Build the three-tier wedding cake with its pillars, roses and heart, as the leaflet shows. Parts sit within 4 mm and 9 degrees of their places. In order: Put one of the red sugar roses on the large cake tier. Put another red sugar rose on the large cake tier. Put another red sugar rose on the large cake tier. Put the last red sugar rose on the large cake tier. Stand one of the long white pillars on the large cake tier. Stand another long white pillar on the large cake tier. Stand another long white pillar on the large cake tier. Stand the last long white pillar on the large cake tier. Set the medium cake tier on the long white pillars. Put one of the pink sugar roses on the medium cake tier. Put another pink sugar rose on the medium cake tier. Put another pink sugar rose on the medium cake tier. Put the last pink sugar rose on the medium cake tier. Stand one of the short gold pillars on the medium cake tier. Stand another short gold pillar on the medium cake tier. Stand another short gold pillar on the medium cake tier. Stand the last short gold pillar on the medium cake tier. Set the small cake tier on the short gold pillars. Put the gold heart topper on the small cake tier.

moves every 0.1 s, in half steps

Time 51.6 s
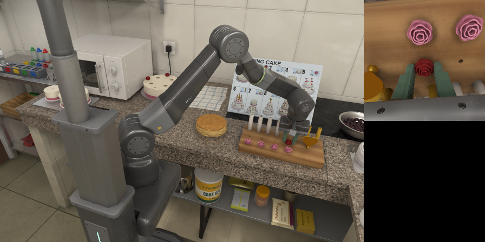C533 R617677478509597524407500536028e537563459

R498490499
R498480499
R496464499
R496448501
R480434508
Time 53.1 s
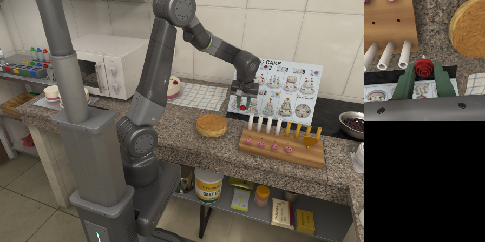C533 R569649505510597524407500536028e493535461

R396480570
R397482574
R398482576
R402486578
R405490581
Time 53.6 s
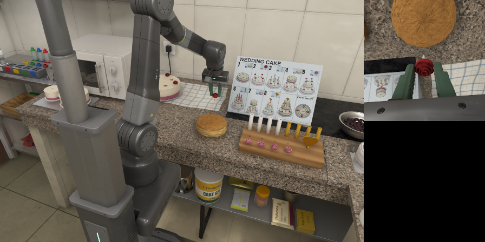C533 R538643528510597524407501536028e478532462

R406492585
R407496588
R407500588
R407502586
R407504586
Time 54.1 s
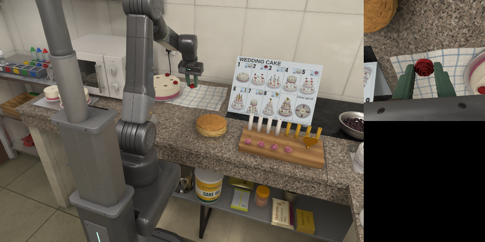C533 R515643550510597523407501536028e470533471

R409508588
R409508588
R409510586
R410510585
R409512586
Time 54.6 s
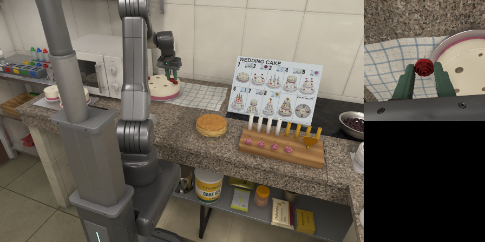C533 R487645577510597523407500536028e462540487

R409514586
R412516583
R426522569
R443530553
R467532531
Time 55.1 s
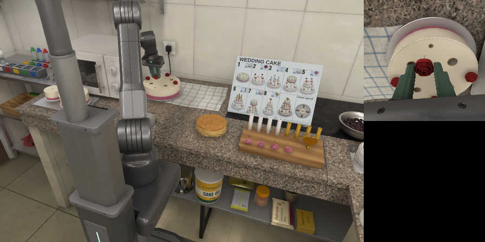C533 R465652598510597523407501536027e452551503

R488528511
R500514500
R501502496499500502500
hold
hold
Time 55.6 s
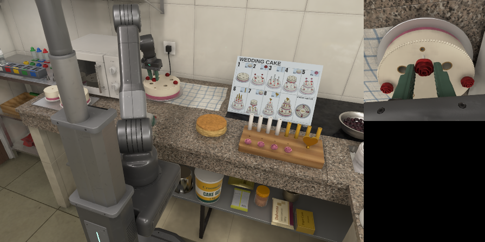C533 R463656600509597523407500536027e452553506

hold
hold
R503498497
R506498496
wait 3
R501510496
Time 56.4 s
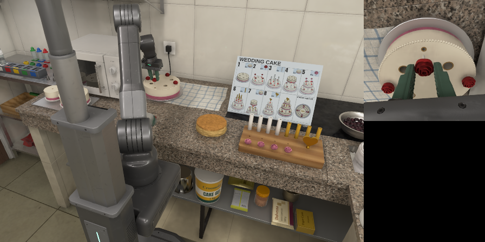C533 R463656599509597523407500536027e452553505

R501524498
R501532498
R501534498
R501530496
R501524496
